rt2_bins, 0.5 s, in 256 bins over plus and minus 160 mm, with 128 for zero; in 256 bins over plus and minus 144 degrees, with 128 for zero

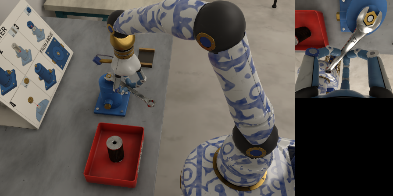R 429 -200 143, -4 3 -100, -50 -86 0, 13, tips 0 -17 132, 9 12 133, -5 11 134. Base. Camera 281 442 861, 8 -64 -76, -99 -13 0

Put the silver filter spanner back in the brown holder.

0 126 123 128 123 131 128 255 128 128 128 128 128 128 128 128 128 128 128 128
